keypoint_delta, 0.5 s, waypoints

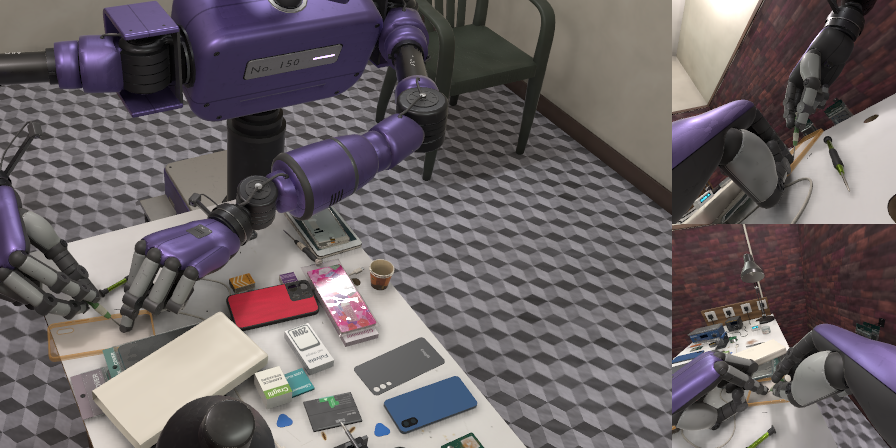R -366 1054 1032, 74 66 -10, -2 -14 -99, 0, tips 26 70 218, 41 91 219, 11 96 219, -18 76 98, -39 73 89. L -284 1107 1021, -42 71 -57, 42 71 57, 0, tips 37 -77 141, 30 -84 218, 11 -76 130, -17 -70 116, -38 -68 105. Camera 1126, 5 64 77, 100 -8 0

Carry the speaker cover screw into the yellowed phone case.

R496499500501499500501499500t500508498i499498499m500494497r500500500l501500500 L499501500500501500500501500t501499501i499500500m500500500r500500501l500500501
